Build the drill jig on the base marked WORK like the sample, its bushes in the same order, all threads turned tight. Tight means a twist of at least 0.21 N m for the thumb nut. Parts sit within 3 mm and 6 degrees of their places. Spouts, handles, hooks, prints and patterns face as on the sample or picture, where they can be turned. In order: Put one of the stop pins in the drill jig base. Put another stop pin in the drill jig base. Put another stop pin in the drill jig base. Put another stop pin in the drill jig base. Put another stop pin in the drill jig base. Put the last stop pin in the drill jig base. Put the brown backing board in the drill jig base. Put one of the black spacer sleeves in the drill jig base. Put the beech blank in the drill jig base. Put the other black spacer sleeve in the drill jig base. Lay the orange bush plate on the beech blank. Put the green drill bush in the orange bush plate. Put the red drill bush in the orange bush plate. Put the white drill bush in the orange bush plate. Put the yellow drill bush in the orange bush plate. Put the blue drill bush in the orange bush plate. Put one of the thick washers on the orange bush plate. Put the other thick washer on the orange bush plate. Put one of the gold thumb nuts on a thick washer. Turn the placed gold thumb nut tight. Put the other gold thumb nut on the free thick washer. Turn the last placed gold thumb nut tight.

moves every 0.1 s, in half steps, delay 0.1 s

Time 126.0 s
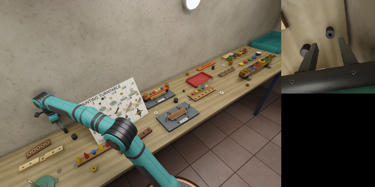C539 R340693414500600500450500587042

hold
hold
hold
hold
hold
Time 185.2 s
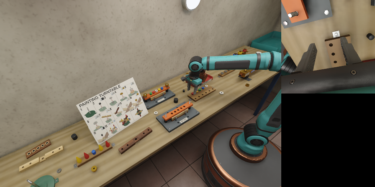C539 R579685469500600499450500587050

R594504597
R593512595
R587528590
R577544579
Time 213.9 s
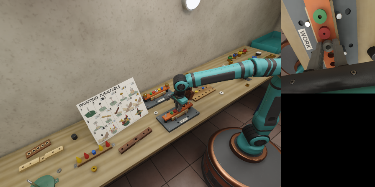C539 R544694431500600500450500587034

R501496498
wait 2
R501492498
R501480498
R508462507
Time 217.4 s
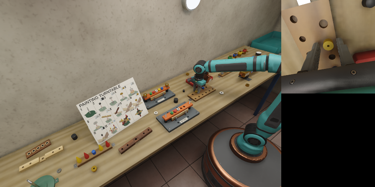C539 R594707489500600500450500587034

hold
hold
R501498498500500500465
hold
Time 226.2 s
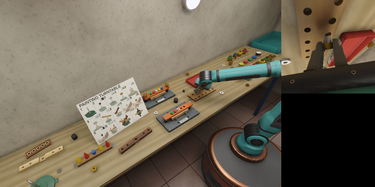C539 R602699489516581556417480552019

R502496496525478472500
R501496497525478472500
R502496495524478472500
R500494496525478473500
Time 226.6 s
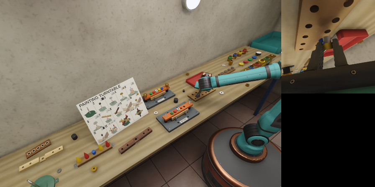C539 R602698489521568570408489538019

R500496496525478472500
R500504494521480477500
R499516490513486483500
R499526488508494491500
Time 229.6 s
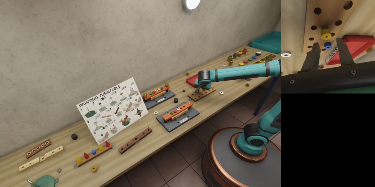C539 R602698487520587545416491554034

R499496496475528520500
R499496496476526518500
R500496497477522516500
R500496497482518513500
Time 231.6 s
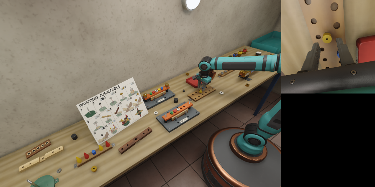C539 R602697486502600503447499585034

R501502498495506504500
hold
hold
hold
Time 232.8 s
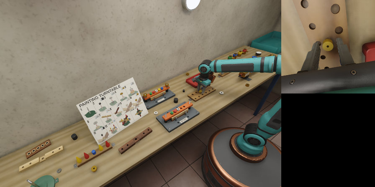C539 R601705486500600500450500587034

hold
R499498497500500500465
hold
hold
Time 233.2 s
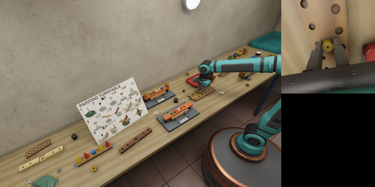C539 R601705486500600500450500587020

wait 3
R502496497
R502488497
R502472497
R501446498
R495422493
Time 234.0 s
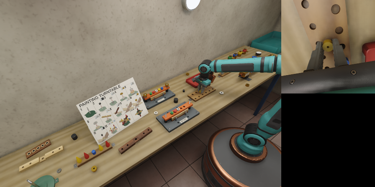C539 R601702485500600500450500587019

R473414471
R445420443
R421438420
R409454409
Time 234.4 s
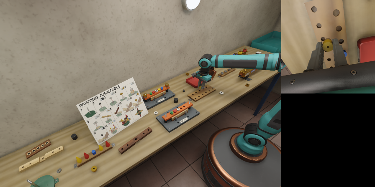C539 R596689480500600500450500587019

R405468404
R403476400
R403480400
R403480400
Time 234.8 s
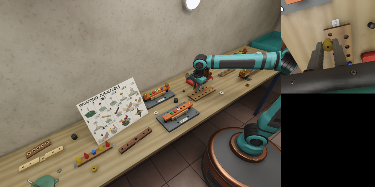C539 R577682462500600500450500587019

R403482400
R403488400
R406498402
R411510410
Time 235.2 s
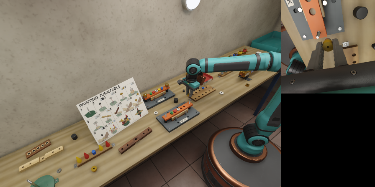C539 R562680447500600500450500587019

R432530429
R453544453
R479546476
R493536489
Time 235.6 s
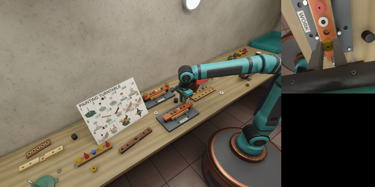C539 R550685435500600500450500587019

R499518497
R501506498
hold
hold
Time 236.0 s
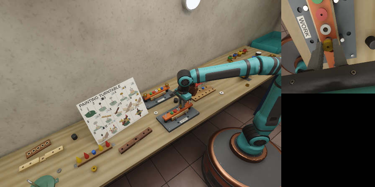C539 R550689435500600500450500587019

R504502500
R503504502
R503508502
R502508501
R503510499
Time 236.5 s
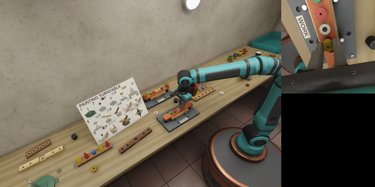C539 R550691435500600500450500587019

R503512499
R501518498
R501524498
R501526498
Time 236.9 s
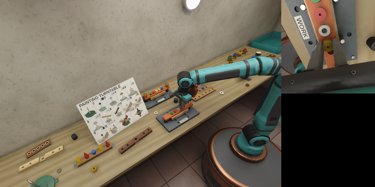C539 R550693435499600500450500587019

R503522499
R503516499
hold
R503508499
R503502499
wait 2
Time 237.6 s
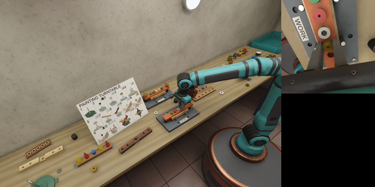C539 R550695435500600500450500587019

hold
R503502499501500498513
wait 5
R501496498
R501484498
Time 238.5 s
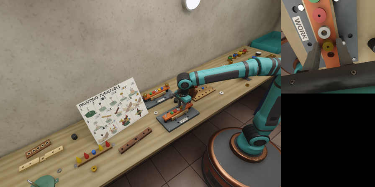C539 R550695435500600500450500587032

R509464505
R521440516
R542434540
R564444565
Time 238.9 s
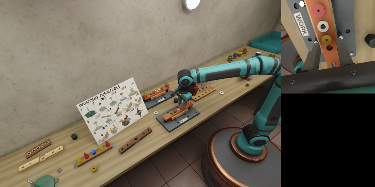C539 R553687438500600500450500587032

R585466586
R594482593
R597494597
R596500599
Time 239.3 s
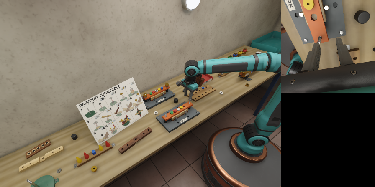C539 R568682454500600499450500587032

R595504599
R596504597
R596504597
R598504598
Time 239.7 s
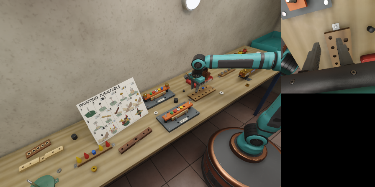C539 R585683471500600499450501587032

R595508599
R595512599
R591524594503500499500
R588540588
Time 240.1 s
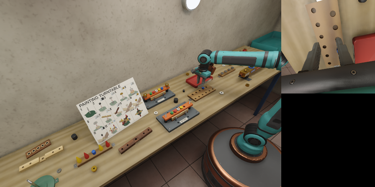C539 R601686489500600499450501587032

R570554570
R547566546
R524560523
R509548508
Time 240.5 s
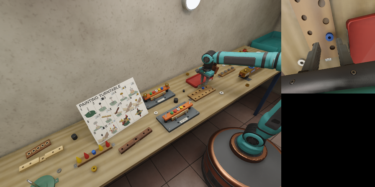C539 R611697499500600500450500587032

R504528500
hold
R501502498
hold
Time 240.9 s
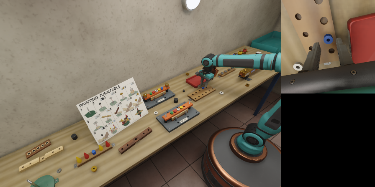C539 R611700499500600500450500587032

hold
R501506498
R501514498
R501528498
R501534498
R501532498
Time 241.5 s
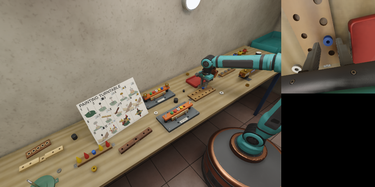C539 R611704499500600500450500587032

R501522498
hold
hold
hold
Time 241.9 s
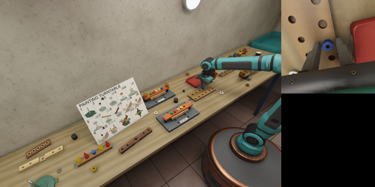C539 R611707499500600500450500587032

R500498496500500500467
hold
hold
R501498498
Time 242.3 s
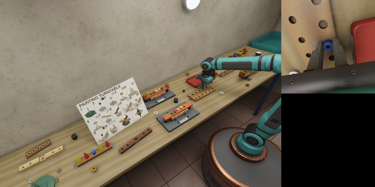C539 R611707499500600500450500587019

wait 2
R501496498
R501486498
R501472498
R501446498
R497422494
R480408475
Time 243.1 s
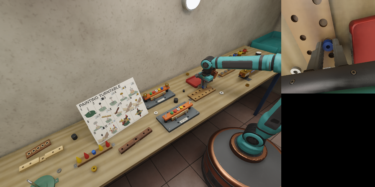C539 R611702499500600500450500587019

R457410450
R435428424
R421448409
R412466401
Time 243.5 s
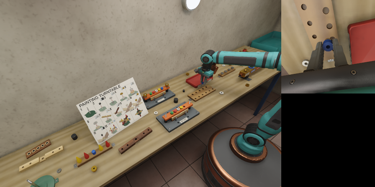C539 R602686488501600501450500587019

R409476397
R407480396
R409482397
R409484397
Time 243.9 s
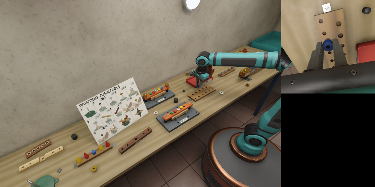C539 R588683473501600501450499587019

R407484396
R408486394
R407488396
R411500398
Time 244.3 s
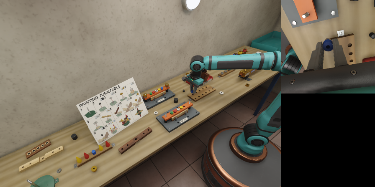C539 R569680453501600501450500587019

R416512406
R436532426
R457546450
R482546476
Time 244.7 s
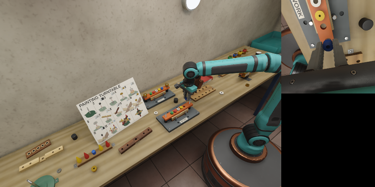C539 R558683440501600501450500587019

R493536489
R499518497
hold
hold
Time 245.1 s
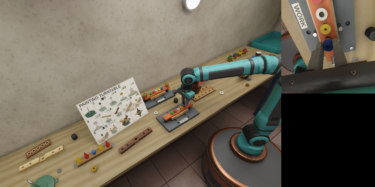C539 R556689438500600500450500587019

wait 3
R502504501
R502510501
R502516501
R501518498
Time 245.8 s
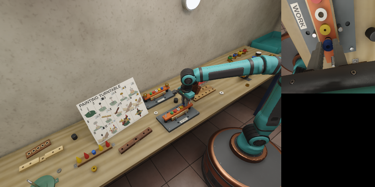C539 R556691439500600500450500587019

R501520498
R501522498
R501522498
R501520498
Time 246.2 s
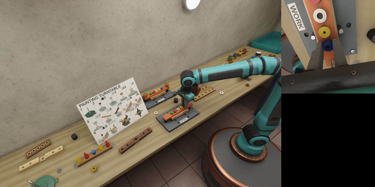C539 R556694439500600500450500587019

hold
hold
R501506498
R501500498
R501498498
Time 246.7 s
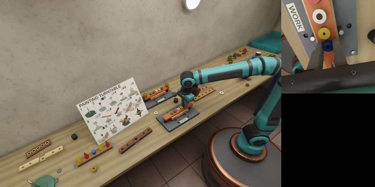C539 R556695439500600500450500587019

hold
hold
R502498497500500500513
hold
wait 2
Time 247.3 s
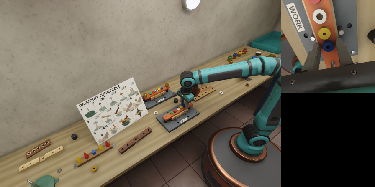C539 R556695438500600500450500587032

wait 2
R503492499
R503482499
R501462498
R501440498
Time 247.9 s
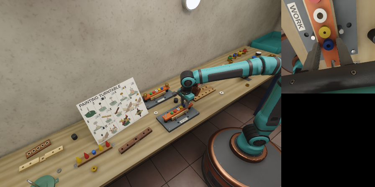C539 R556692439500600500450500587032

R501426498
R501422498
R501436498
R501454498
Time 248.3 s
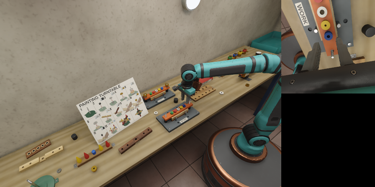C539 R556678438500600500450500587032

R501472498
hold
hold
hold
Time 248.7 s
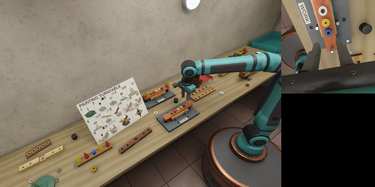C539 R556676438500600500450500587032

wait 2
B499501500
B494504500
B488509500
B481515500
B474520500
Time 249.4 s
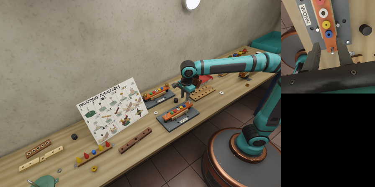C539 R553676437500600500450500587032

B468525500
B462529500
B457534501
B452537501
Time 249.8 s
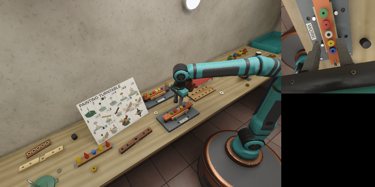C539 R536676427500600500450500587032

B448540501
B445542500
B442545500
B440547500
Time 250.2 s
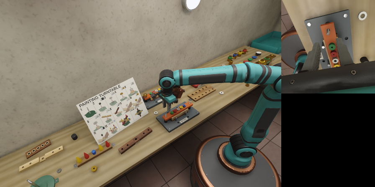C539 R515676415500600500450500587032

B438548501
B438547501
B438547501
B440546500
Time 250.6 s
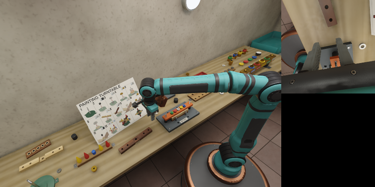C539 R488676399501600500450500587032

B442545500
B445543500
B448540501
B451537501
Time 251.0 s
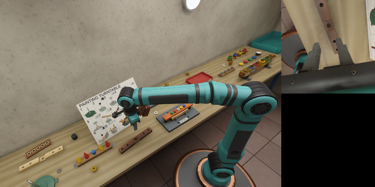C539 R463676384500600500450500586032

B456534501
B462530500
B468525500
B474520500
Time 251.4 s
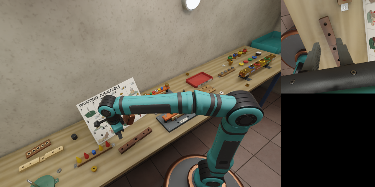C539 R444676373501600500450500586032

B480515500
B487510500
B493505500
hold
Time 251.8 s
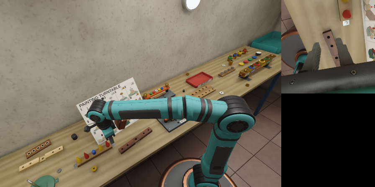C539 R437676368501600500450500586032

hold
hold
hold
R501486498500500500509
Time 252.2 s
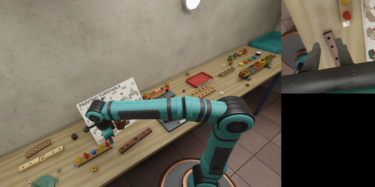C539 R437676368500600500450500586032

R498472496
R477456491
R451452485500498500500
R414466477500494500500
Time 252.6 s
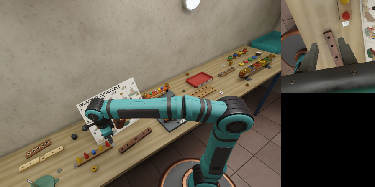C539 R435671368500600500450500586041

R390488470500490500500
R374512464500488500500
R372524463500488500500
R373530465500486500500
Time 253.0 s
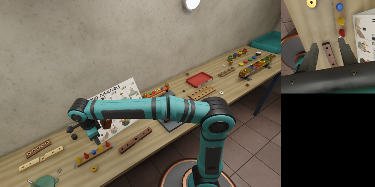C539 R415670363501600500445500583041

R374532465499486502500
R374532467499486502500
R375532467500488503500
R375532466502486501500
